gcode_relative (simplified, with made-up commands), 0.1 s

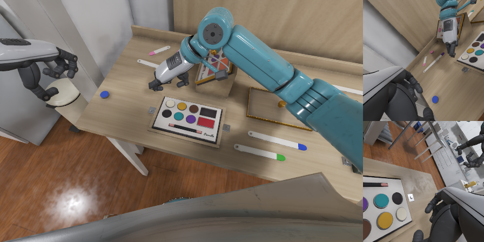R 489 -45 52, 22 1 -98, -6 100 0, 26, tips 16 19 107, 16 76 108, 6 44 72. L 449 199 163, 0 0 -100, -82 57 0, 21, tips 17 -22 106, 17 -72 108, 6 -43 74. Base. Camera 143 -13 465, 47 -9 -88, -19 -98 0

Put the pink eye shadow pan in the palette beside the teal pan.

T1 G91 G1 X14.8 Y-4.3 Z7.4 A0.4 B0.7 C-4.2 S25.7
T2 G91 G1 X0.0 Y0.0 Z0.0 A0.0 B0.0 C0.0 S21.5
